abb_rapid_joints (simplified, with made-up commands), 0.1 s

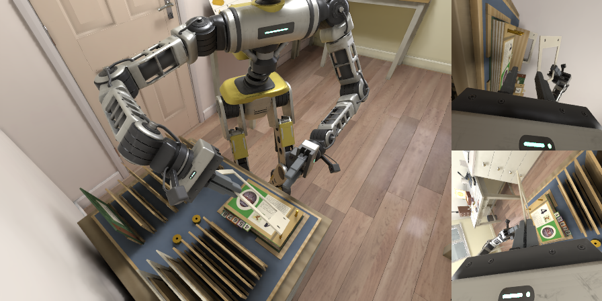R joints 75 64 -70 82 -57 70 3, 523 -273 230, 22 70 -68, 23 -72 -66, 3. L joints 23 22 -60 96 5 0 -62, 450 -92 95, 55 -84 -2, 4 0 100, 36. Torso joints 385. Base. Camera 804 -340 642, -69 14 -71, 28 96 -7
T_ROB_R: MoveAbsJ [75.4,63.5,-70.2,81.5,-57.4,70.0,3.2], v10, fine, tool0;
T_ROB_R: g_MoveTo 2.5;
T_ROB_L: MoveAbsJ [23.2,21.9,-60.2,95.6,4.8,-0.3,-62.4], v10, fine, tool0;
T_ROB_L: g_MoveTo 36.4;
Set_torso [385.1];
Set_base [0.0,0.0,0.0];

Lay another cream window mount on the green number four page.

T_ROB_R: MoveAbsJ [73.7,62.8,-70.0,83.8,-53.0,69.5,9.8], v200, fine, tool0;
T_ROB_R: g_MoveTo 0.0;
T_ROB_L: MoveAbsJ [19.3,19.4,-55.9,94.5,4.6,5.6,-62.3], v200, fine, tool0;
